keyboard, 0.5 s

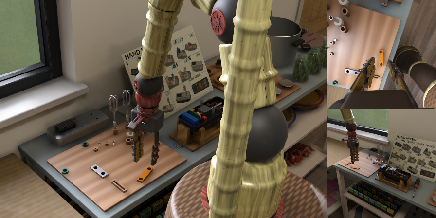R -13 944 1157, 0 100 0, 89 1 -46, 43. Base. Camera 1038, 2 55 84, 100 -5 0

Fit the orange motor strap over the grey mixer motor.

> a1 f7 s1
